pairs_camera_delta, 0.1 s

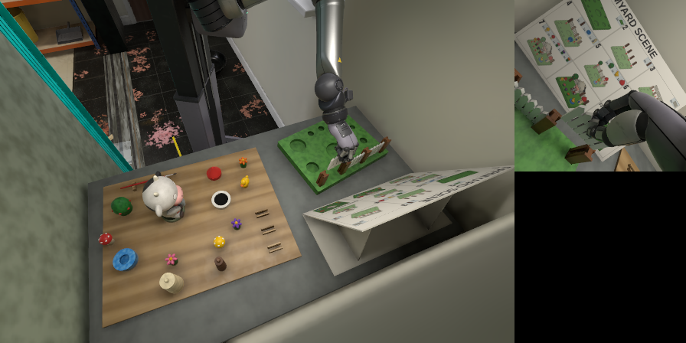R 246 -46 695, 3 60 80, 49 69 -53, 1, tips 12 34 105, 20 48 105, 6 48 105, -9 36 47. Base. Camera 702, 1 -54 -84

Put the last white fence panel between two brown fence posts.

position x=+0 y=+7 z=+8 grip=-1 thumb thumb_x=+1 thumb_y=+13 thumb_z=-5 index index_x=-1 index_y=-7 index_z=-2 middle middle_x=-1 middle_y=-6 middle_z=-3 ring ring_x=+0 ring_y=+0 ring_z=+0 | base forward=+0 left=+0 turn_left=+0.0
